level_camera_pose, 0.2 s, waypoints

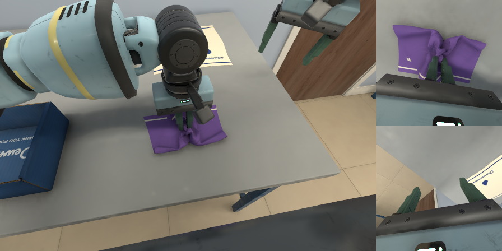R 220 233 357, -3 98 18, -94 -9 34, 91. L -9 346 238, 2 100 -1, -98 2 -19, 10. Base. Head -10 56. Camera 364, 0 83 56, 100 0 0
R555558339497598518406491534091 L498587310502600499402502481010 B500500500 E500500

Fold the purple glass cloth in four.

L498587310502600499402502481040
